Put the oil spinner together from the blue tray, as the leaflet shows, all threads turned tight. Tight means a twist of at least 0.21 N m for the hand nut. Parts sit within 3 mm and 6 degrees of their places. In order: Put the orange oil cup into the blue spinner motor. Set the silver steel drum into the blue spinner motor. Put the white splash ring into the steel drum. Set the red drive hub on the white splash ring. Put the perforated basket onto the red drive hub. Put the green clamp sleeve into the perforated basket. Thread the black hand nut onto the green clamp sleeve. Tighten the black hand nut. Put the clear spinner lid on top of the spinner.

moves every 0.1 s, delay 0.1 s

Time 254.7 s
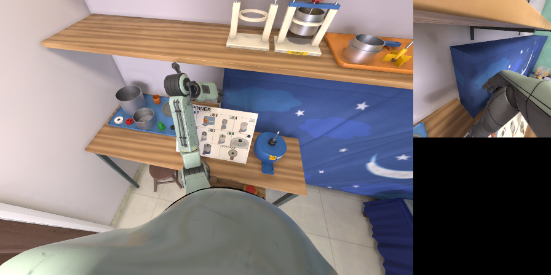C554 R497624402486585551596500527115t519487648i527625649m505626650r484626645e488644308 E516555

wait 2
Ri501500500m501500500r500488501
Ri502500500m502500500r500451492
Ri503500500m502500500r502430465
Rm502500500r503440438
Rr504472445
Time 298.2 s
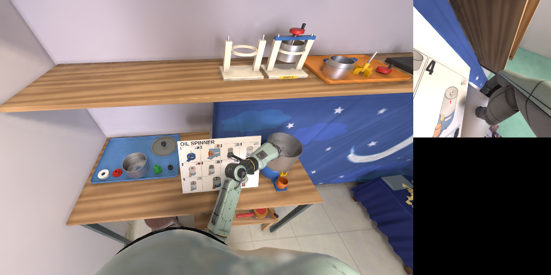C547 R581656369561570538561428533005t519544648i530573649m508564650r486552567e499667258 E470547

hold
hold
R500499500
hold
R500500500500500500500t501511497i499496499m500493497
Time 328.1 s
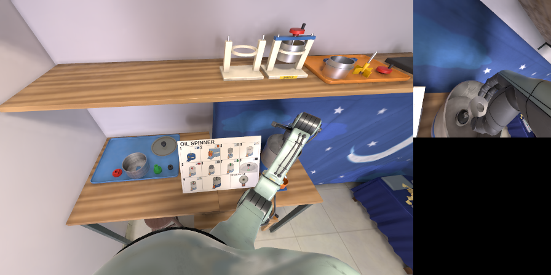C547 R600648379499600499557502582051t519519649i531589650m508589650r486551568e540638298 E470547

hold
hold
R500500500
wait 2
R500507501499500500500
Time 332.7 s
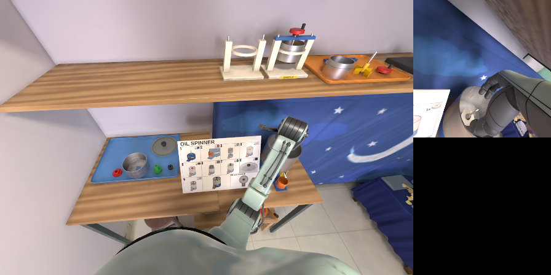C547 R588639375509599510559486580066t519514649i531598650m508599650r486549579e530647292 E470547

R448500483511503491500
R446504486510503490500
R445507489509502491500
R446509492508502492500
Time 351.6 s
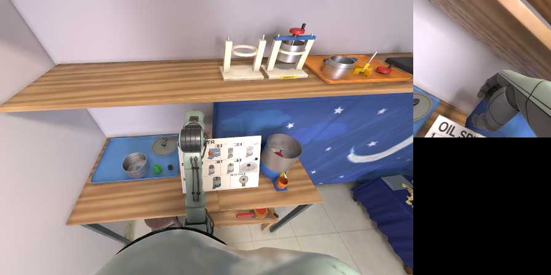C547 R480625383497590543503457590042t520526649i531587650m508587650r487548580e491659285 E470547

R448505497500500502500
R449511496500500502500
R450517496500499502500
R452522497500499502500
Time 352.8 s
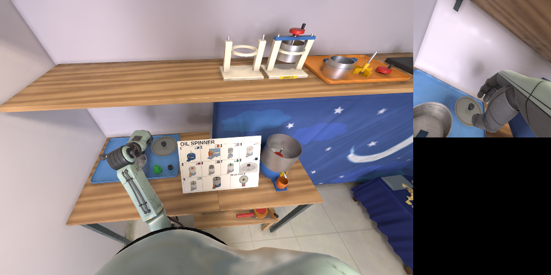C547 R417654380494594533506467594042t520526649i531587650m508587650r487548580e468659276 E470547

R460534499491502497500
R465534499491502497500
R471532500493502497500
R480526500495501498500
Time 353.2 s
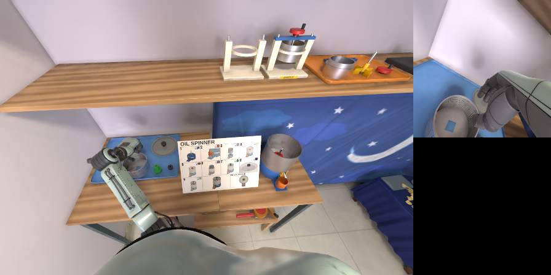C547 R400670379500598521508479597042t520526649i531587650m508587650r487548580e459655280 E470547

R488516499497500499500
R495508499
R498502500
hold
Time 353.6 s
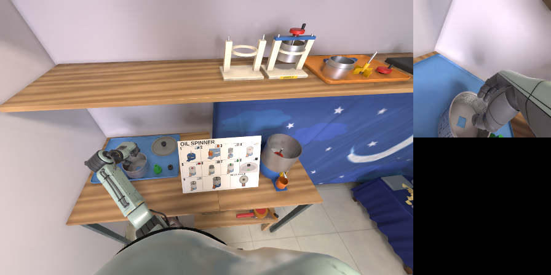C547 R395677379502598517508483598042t520526649i531587650m508587650r487548580e455653281 E470547

hold
R501500500
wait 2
R500501500
R500507501
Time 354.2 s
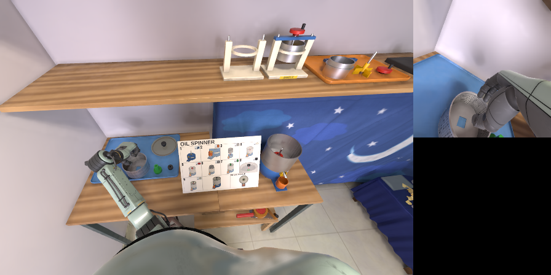C547 R396677379501598517508483598042t520526649i531587650m508587650r487548580e455653281 E470547

R500514501
R500520500
R500525500
R500526500
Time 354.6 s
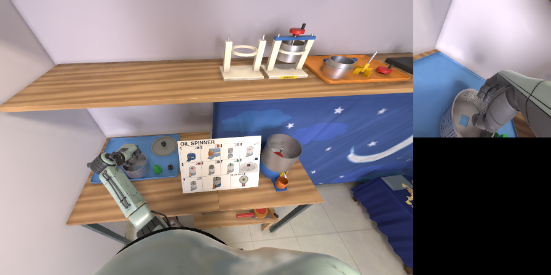C547 R396682379501599517508483598042t520526649i531587650m508587650r487548580e456653280 E470547

R501525500
R500519500
R500512500
R500505500
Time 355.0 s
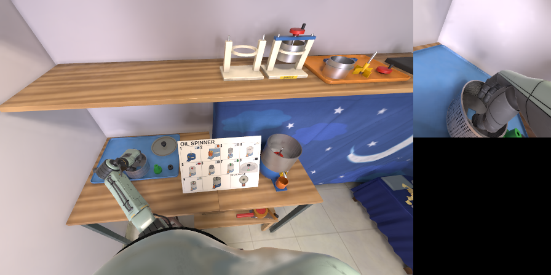C547 R396693379502598517508483598042t520526649i531587650m508587650r487548580e457655279 E470547

hold
hold
R500501499500501500500t500499500
Rt500495500i500504500m500504500
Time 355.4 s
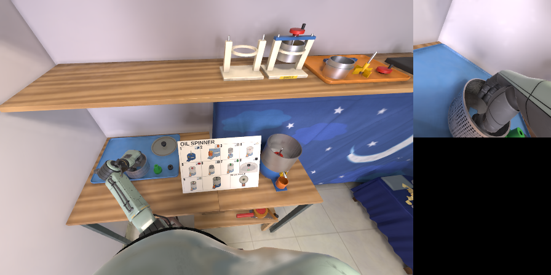C547 R396694379501598517508482598042t520526649i531587650m508587650r487548580e457655279 E470547

Rt500492500i500507500m500507500
R500500500t500489500i500510500m500510500
Rt500488500i500511500m500511500
Rt500485500i500511500m500512500
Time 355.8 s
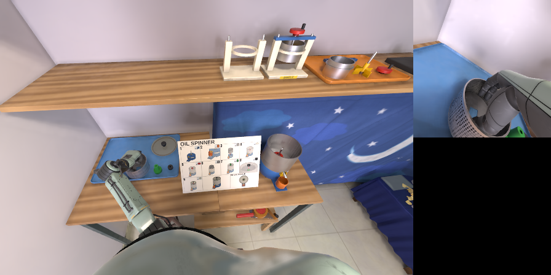C547 R396694379502598517509483598056t520519649i531595650m508593650r487548580e457655279 E470547

R500500499t500480499i500511500m500518500
Rt500475498i499511500m499525499
Rt501474497m499529499
Rt501473496m499533498
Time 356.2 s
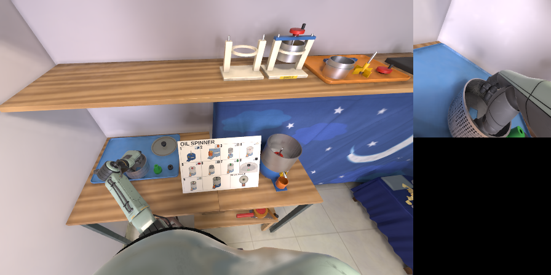C547 R396694379502598518509482598068t519513650i531608651m508593650r487548580e457655278 E470547

R500500500t502472495i500505499m499536497
R500500499t502471494m499539496
Rt502470493i501505499m499541494
Rt502468492i501505499m498543493
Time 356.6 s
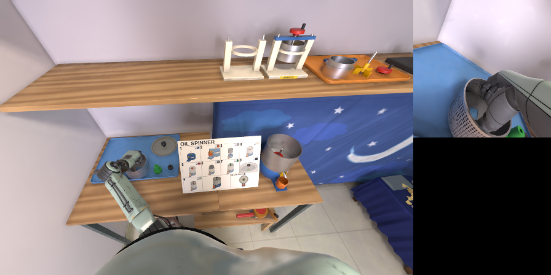C547 R396695378502598518509482598074t519510651i530610650m508596651r487548580e457655278 E470547

Rt503467491m498544492
Rt504468492
R500499499t505467492
Rt506468493m497541492
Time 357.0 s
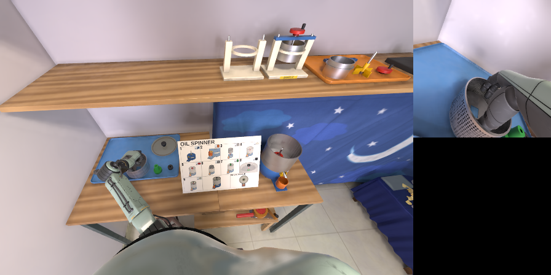C547 R396695378502598517509483598073t519515650i531613650m509600651r487548580e457655278 E470547

Rt506469493m497541492
Rt507470494m497542492
Rt507470494i501501499m497542492
Rt507469495i501500500
Rt505469495m496542492
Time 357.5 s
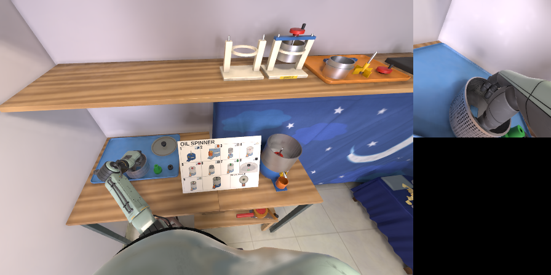C547 R396695378502598517509483598068t522519649i531613649m508601651r487548580e457655278 E470547

Rt504469495m496543492
R500498499t503469495
R500491499t502469495i500499500
R501482500
R506469501t501469495i499499500
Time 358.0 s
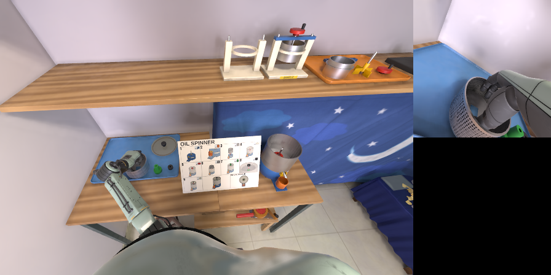C547 R396693378502598517509483598068t523520649i531613650m508601651r487548580e457655278 E470547

R513460501t501469495
R521455502t500469495
R526454502
R528455502500501499500
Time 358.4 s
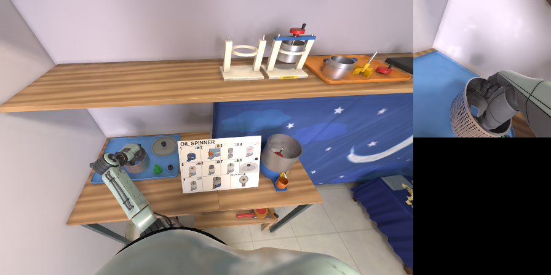C547 R401677378501598518509482598067t521521649i531612650m508602651r487548580e458655279 E470547

R530455503
R531456502
R532456502501500499500m497541491
R533456502502501498500
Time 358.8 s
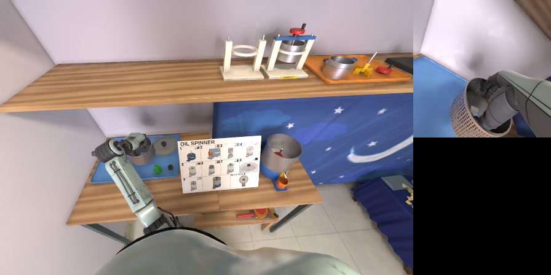C547 R414658379502598518510482598067t520521649i530612650m508602651r487548580e460654283 E470547

R534457502502501498500m498541491
R534458502503500498500
R535459502504500498500
R538463502504501498500
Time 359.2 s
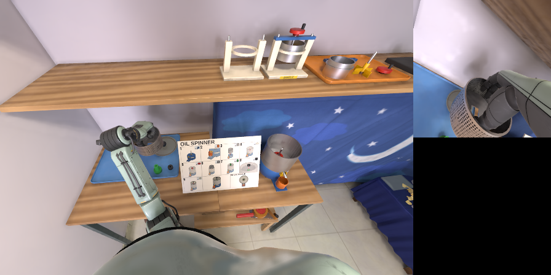C547 R428639380503598522509478597067t520521649i530612650m508602651r487548580e462652289 E470547

R542467502504501498500
R546473503505500498500
R548479505505500498500
R551487505503501500500
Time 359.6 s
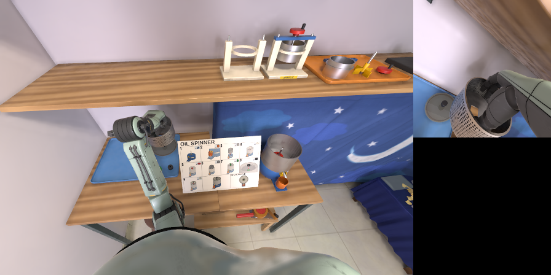C547 R447625381506596529509471595067t520521649i530612650m508602651r487548580e467651294 E470547

R552492506502500501500
R553496506501500501500
R554498505500500501500
R553499504500500501500
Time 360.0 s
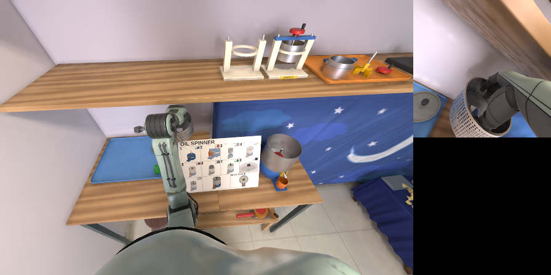C547 R470620384505595532509468594067t520521649i530612650m508602651r487548580e479652297 E470547

R553499504500500501500
R553500504499500501500
R553501503m498540491
R553501503499501500500
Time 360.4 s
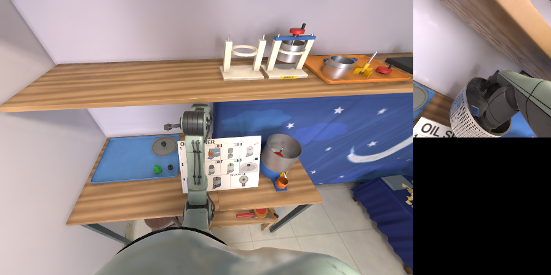C547 R493621385503595531509469595067t520521649i530612650m508602651r487548580e493652299 E470547

R553500502498501500500
R553500502
R553500501498500500500
R553501500497500500500
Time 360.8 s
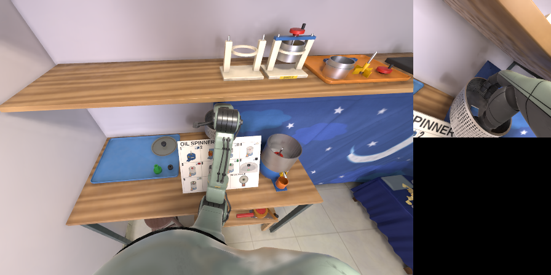C547 R514621386503596529510471595067t520521649i530612650m508601651r487548580e507650299 E470547

R553500499
R553500498498501500500m499541491
R552499498497500500500
R552499497497500500500
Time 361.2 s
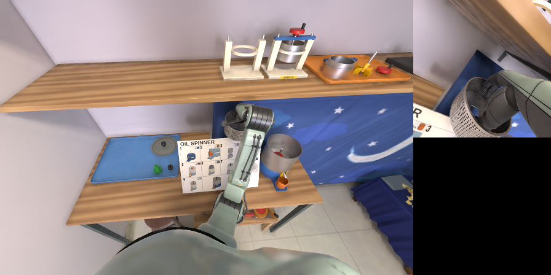C547 R541622386502597525510475596067t520521649i530612650m508601651r487548580e521646300 E470547

R553499496497500499500m498542492
R553499496498500499500
R552499496498500500500
R553500495m497541491
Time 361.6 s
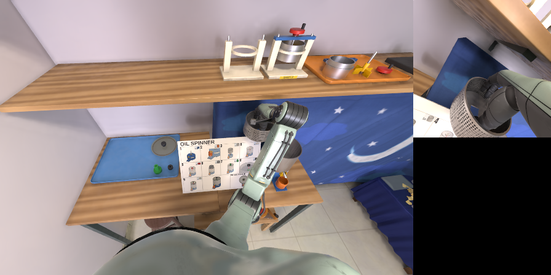C547 R564622384502598520509479597067t520521649i530612650m509602651r487548580e534640300 E470547

R552503494499499500500
R550511494499499499500
R545519493499499498500
R534526493499499498500m497541491
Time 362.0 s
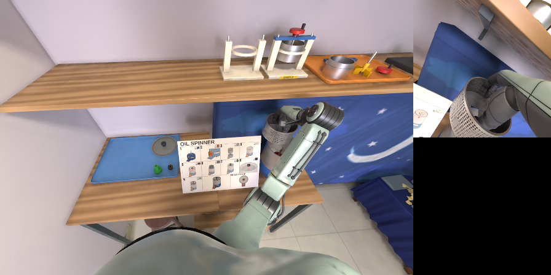C547 R587624382501598518508482598067t520521649i530612650m508602651r487548580e546634298 E470547

R524529494499499499500
R513523496
R506514498500500499500m497541491
R502506499
